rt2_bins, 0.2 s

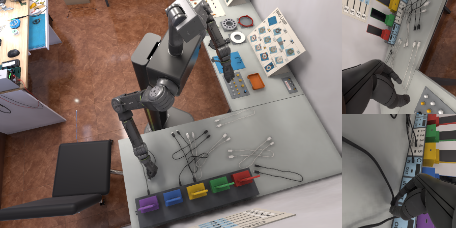R 106 -513 814, 5 -70 -71, 100 7 -1, 6, tips 13 25 105, 13 51 105, 5 37 56, -8 34 50, -18 33 45. L 335 257 969, 39 18 -90, -42 91 0, 16, tips 13 -19 105, 13 -59 105, 5 -36 62, -8 -34 55, -18 -33 50. Base. Camera 278 -554 2103, -16 34 -93, 91 40 -1

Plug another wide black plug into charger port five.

0 128 128 128 128 128 128 255 128 128 128 128 128 128 128 129 127 128 128 128 128 129 127 128 128 128 128 128 128 205 128 128 128 128 128 128 128 128 128 128 128 128 128 128 128 128 128 128
